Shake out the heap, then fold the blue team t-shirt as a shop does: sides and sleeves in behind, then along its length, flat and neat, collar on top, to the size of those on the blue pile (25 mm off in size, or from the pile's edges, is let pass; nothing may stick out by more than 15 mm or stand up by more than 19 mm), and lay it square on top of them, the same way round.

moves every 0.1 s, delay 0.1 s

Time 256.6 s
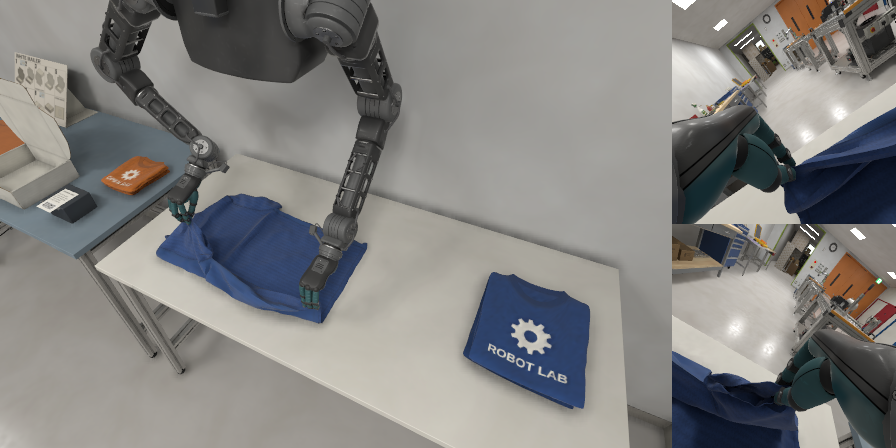C544 R384698463488597480449477417000t514543624i522552626m504551625r488547621e340603529 L481715399486595472544531584000t517460624i521447626m502454625r487453622e527610485

R510521519496507503500 L504509507496500503500
R510520518497506503500e521516499 L503509506496500502500
R509520516497506503500 L503508506497500501500
R508518515497506503500 L503508506497500501500
R508518515497506503500 L504508506497500502500
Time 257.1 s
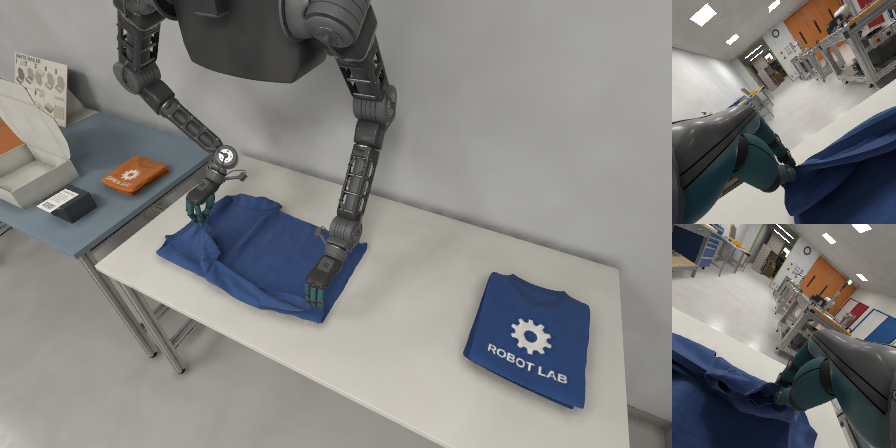C544 R388708472480595475442468426000t514543624i522552626m504551625r488547621e352612530 L483719403482592466543539581000t517460624i521447626m502454625r487453622e524612485

R507517513497505503500 L503508506497500502500
R506516512497505503500 L502507504497500502500
R506515511498505502500 L502507504497500501500
R506514510498504502500 L503507504498500501500
R506513509498504502500 L502506504498500501500
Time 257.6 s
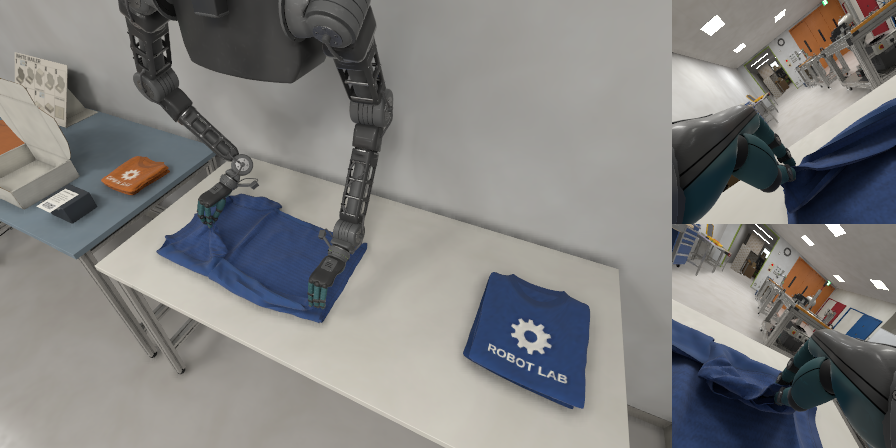C544 R392717479473592472437461433000t514543624i522552626m504551625r488547621e364617529 L484723405479589460542545579000t517460624i521447626m502454625r487453622e522614483

R505512508498504502500 L502505503498500501500
R503507505 L501503502
hold
R499500500500500500500
hold
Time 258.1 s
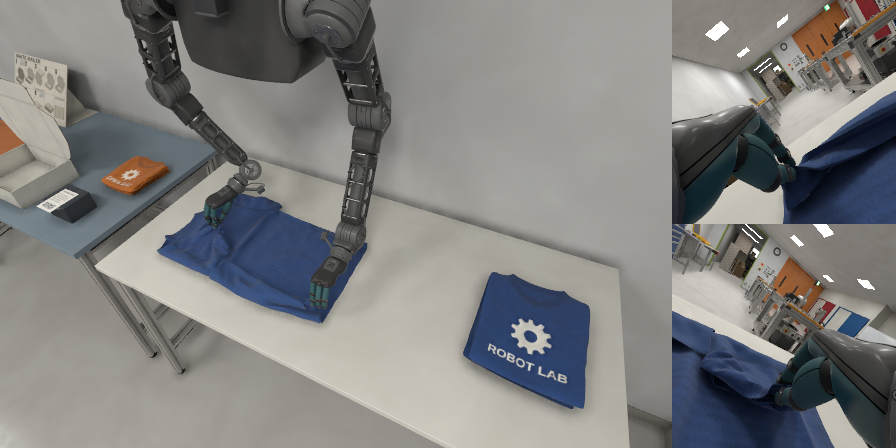C544 R393721481470591471435458437000t514543624i522552626m504551625r488547621e369619529 L485725406478588459541547578000t517459624i521447626m502454625r487453622e521615482

hold
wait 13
R501505502 L501501501
R501511503 L501502503
R502513503 L502502504
R502512502 L502501503
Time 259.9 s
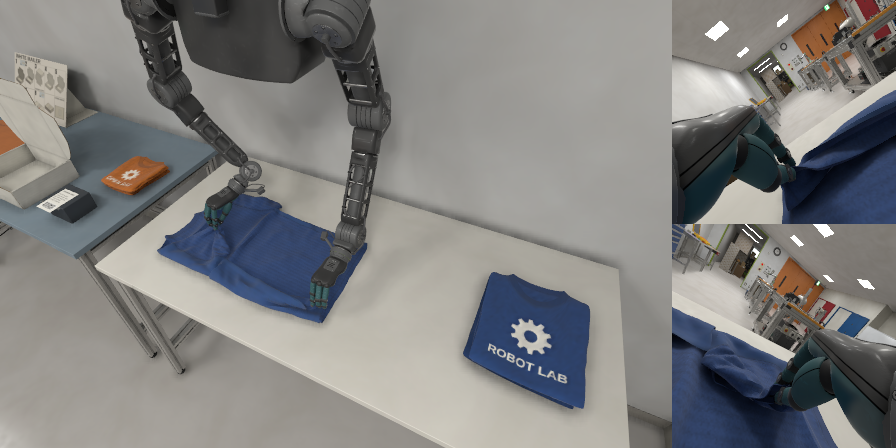C544 R393724482470591471435458437000t513543624i522552626m504551625r488547621e372620527 L485725407478588459541547578000t517459624i521447626m502454625r487453622e521615482

R501507502
L501500501
hold
R500500500t507537479
hold
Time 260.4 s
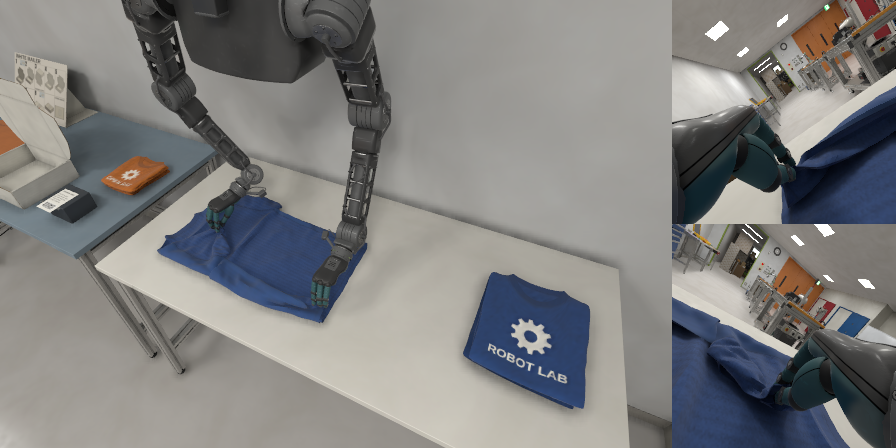C544 R394726483470591471435458437000t513544624i522552626m504552625r488547621e374621527 L486725408478588459541547578000t517459624i521447626m502454625r487453622e521614482

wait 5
Rt507536480i497475488 Lt504465481i497525488r500499500
Rt505523488i498485493m500496496r499507501 Lt502477489i498515493m502502497r500493501
Rt503497498i499505499m500512500r499515501 Lt499502498i499495498m501486500r499484501
Rt502477501i499518500m500521501r499524501 Lt498520501i500482500m500478501r500474501
Rt502473501i499522499m500517500r500517500 Lt498524501i501480499m501476501r500483500
Rt501478501i499518499m500512500r501509499 Lt499520501m501484500r501491499
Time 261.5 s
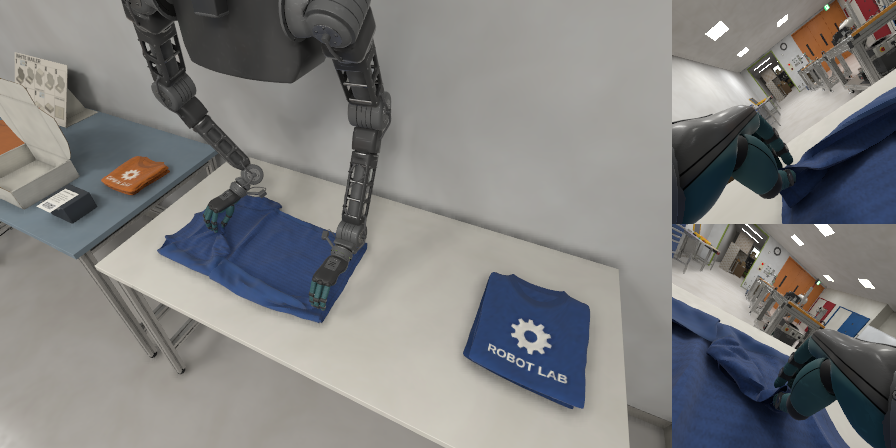C544 R394726483470591471435458437028t515526625i521568626m504570626r486569622e374621527 L486725408478588459541547578027t515474624i521431626m503432626r487430623e521614482

Rt500492499i500507499r501506499 Lt500507500i500494499r501495499
Rt500499500i500501500m500502500 Li500499500m500498500
Rr500503500
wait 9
L499500500
Le508500495
